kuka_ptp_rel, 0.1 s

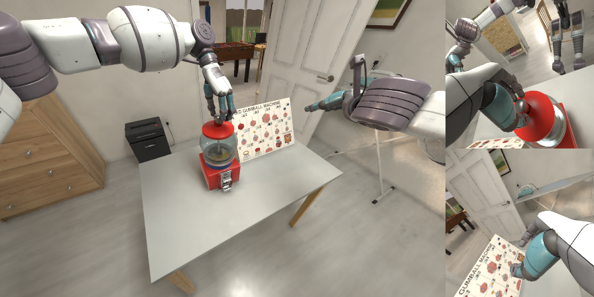R joints 112 75 -77 133 32 -80 145, 721 -334 1141, 74 35 -57, 43 -90 0, 27, tips 21 25 153, 22 92 155, 9 54 93. L joints 134 25 -103 74 142 -89 -92, 736 17 1099, 0 0 -100, 75 66 0, 38, tips 22 -28 153, 34 -87 154, 9 -87 154. Torso joints 418. Base. Head 0 41. Camera 227 0 1377, 75 0 -66, 0 -100 0

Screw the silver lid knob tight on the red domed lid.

R: PTP_REL {A1 -0.02, A2 0.01, A3 -0.01, A4 -0.05, A5 0.00, A6 0.06, A7 -0.01}
R: GRIP(27.8)
L: PTP_REL {A1 0.34, A2 1.39, A3 -0.17, A4 1.77, A5 -0.38, A6 3.70, A7 5.07}
L: GRIP(38.3)
